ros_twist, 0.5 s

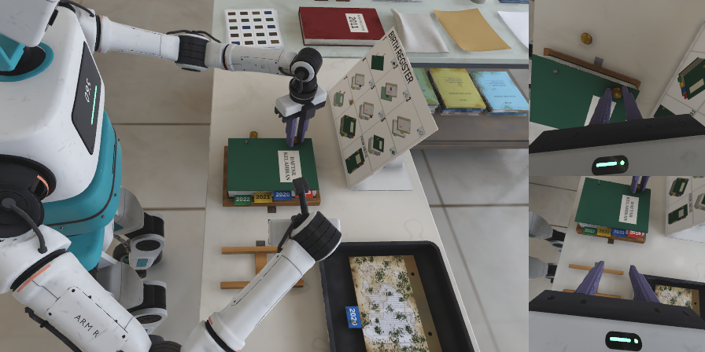R 509 -179 924, 7 50 -87, 99 -14 0, 60. L 592 124 870, 1 -1 -100, 94 34 1, 25. Base. Camera 346 -534 1656, 14 56 -81, 98 -18 5

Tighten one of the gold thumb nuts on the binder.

right_twist: {linear: {x: 0.000, y: 0.000, z: 0.000}, angular: {x: 0.00, y: 0.00, z: 0.00}}
right_gripper: {position: 0.060}
left_twist: {linear: {x: 0.000, y: 0.001, z: 0.000}, angular: {x: 0.03, y: -0.01, z: -2.05}}
left_gripper: {position: 0.000}
cmd_vel: {linear: {x: 0.000, y: 0.000}, angular: {z: 0.000}}
